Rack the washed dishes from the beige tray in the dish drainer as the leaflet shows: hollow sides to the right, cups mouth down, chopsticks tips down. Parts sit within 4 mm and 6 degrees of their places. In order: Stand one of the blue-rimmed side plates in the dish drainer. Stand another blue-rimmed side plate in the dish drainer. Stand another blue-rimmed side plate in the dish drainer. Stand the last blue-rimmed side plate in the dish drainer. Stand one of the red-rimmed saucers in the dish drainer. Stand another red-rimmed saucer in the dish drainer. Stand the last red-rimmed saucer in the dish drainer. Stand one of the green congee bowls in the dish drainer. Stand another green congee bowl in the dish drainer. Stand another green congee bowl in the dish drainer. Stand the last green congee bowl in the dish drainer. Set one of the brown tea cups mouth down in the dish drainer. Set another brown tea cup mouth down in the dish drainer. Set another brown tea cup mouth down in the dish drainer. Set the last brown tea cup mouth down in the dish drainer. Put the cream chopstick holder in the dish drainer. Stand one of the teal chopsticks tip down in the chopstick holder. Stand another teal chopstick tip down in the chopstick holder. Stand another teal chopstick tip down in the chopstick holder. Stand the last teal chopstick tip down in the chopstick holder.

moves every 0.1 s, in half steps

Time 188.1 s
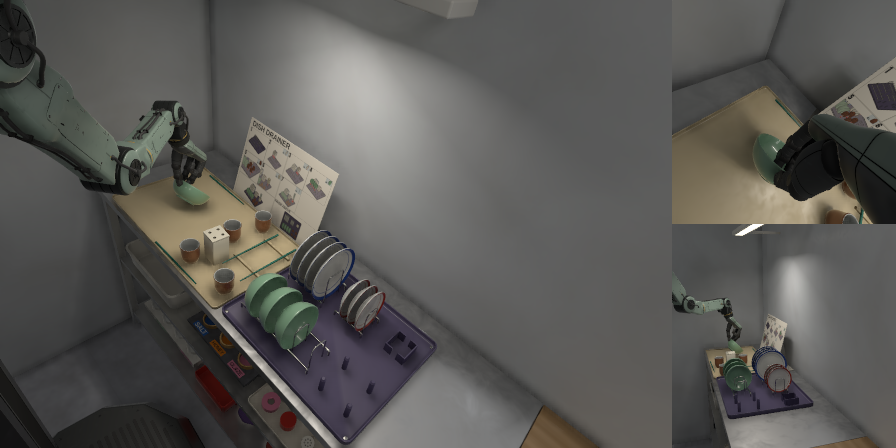C539 R406700527481593470549536579000t519548648i531566650m508567650r486552568e404628433

R508468512469500519500
R507468508472500518500
R514468502479502517500t502514495i498490496m500491495r500500499
R535462492489508519500
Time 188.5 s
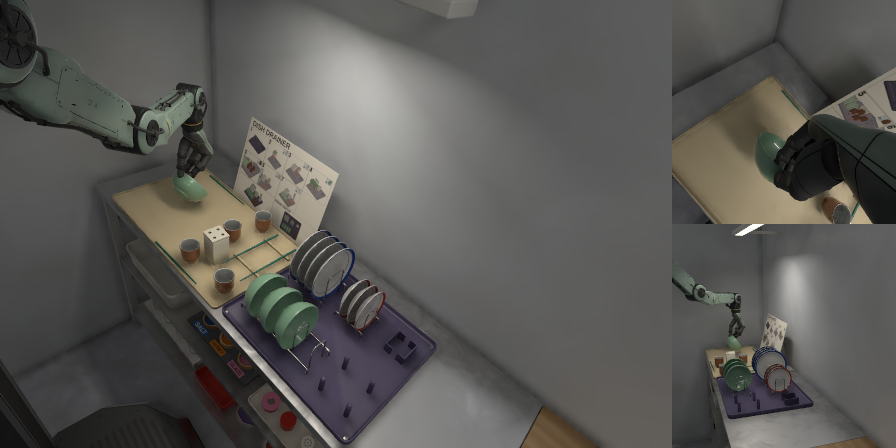C539 R407693528469582451543558569000t519548648i531565650m508566650r486552568e409613448

R557458482500514520500
R564460477509518518500
R562466471516518514500
R563468470516518512500
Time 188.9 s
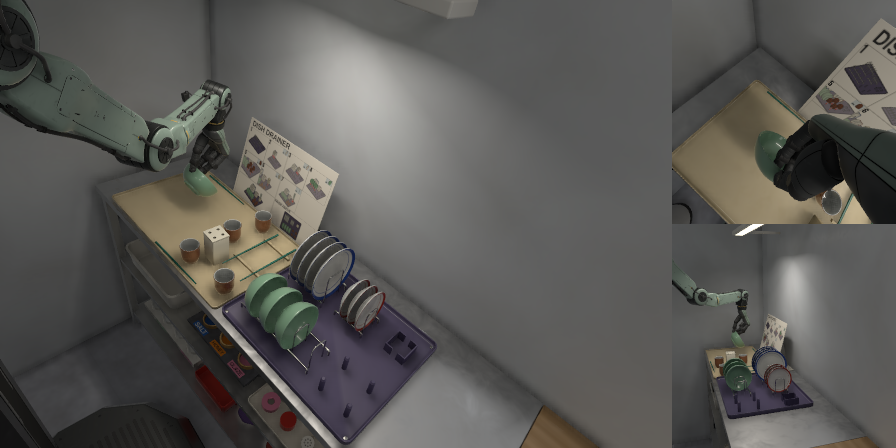C539 R420684524453579461543560568000t519548648i531565650m509566649r486551567e418620440

R570462464517522515500
R579454457520524518500
R585452451522524519500
R585450445522524519500
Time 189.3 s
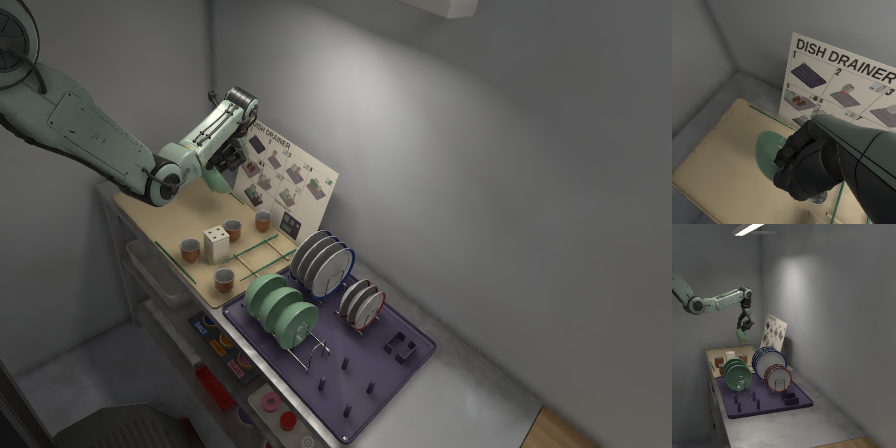C539 R436675516438577483549554568000t519548648i531565650m509566649r486551567e426630424

R582450441520524518500
R578450441520522518500
R576452441520522518500
R576454436519522516500
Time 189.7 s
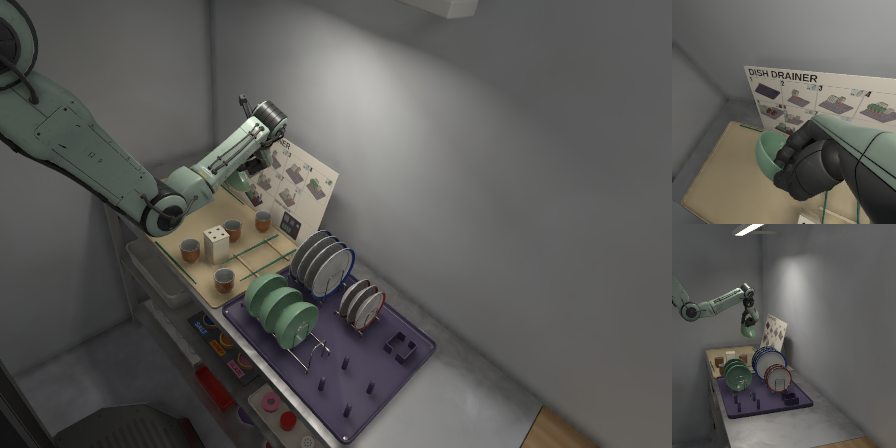C539 R454663504428568508554550568000t519548648i531565650m509566649r486551567e431636410

R574454431519522516500
R570456429519520516500
R567458427519520516500
R564462424517520517500
